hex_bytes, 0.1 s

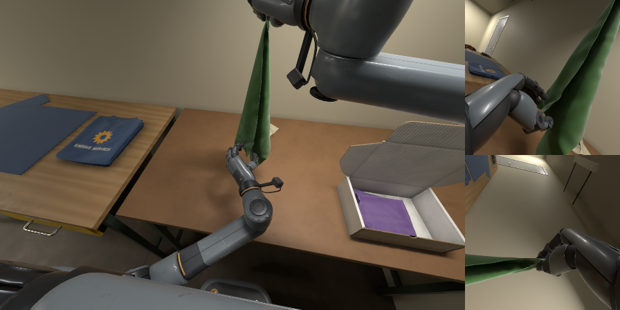R 73 69 446, 13 36 92, -83 -47 30, 0, tips 15 41 124, 24 52 125, 6 50 126, -13 47 121. L 51 437 398, 34 27 90, 85 32 -41, 37, tips 17 -20 123, 26 -74 125, 6 -74 124, -15 -74 121. Base. Head 9 49. Camera 625, 0 75 66, 100 0 0

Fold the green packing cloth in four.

800800800800800800FFF8008008008008008008008008008008008008017FB80E8008008009A8800800800800800800800800800800800800800800800800800
